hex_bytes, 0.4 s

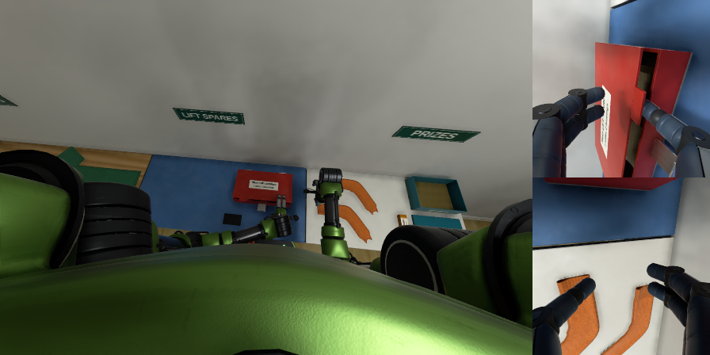R 259 881 289, 4 93 36, 3 -36 93, 58, tips 0 -38 145, 12 37 147, -12 37 146. L 73 895 243, 8 55 83, -5 83 -55, 37, tips 0 28 146, 12 -27 147, -12 -26 147. Base. Camera 1014, 0 92 39, 100 0 0

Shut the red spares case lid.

8008008008008008008B680080080080080080080080080080388E84B81E7F4808B71800800800800800800800800800800800800
